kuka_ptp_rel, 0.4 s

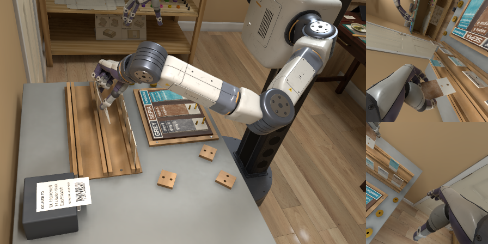R joints 92 41 -79 120 -118 92 -105, 519 -115 192, 0 0 -100, 100 0 0, 96, tips 15 -12 123, 21 106 124, 4 106 125, -13 107 122, -28 104 102. L joints 72 41 -52 69 95 -70 -82, 706 237 158, 51 -2 -86, 3 100 0, 34, tips 15 -11 124, 15 -76 126, 6 -44 67, -10 -42 59, -22 -41 54. Torso joints 637. Camera 799 936 731, -33 -67 -67, -94 29 17

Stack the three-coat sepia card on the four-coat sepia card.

R: PTP_REL {A1 0.11, A2 -0.01, A3 0.09, A4 0.04, A5 0.13, A6 0.11, A7 0.01}
L: PTP_REL {A1 1.72, A2 0.30, A3 -2.58, A4 5.40, A5 7.26, A6 -15.16, A7 18.47}
L: GRIP(19.1)
SET_torso({t1 -0.9})
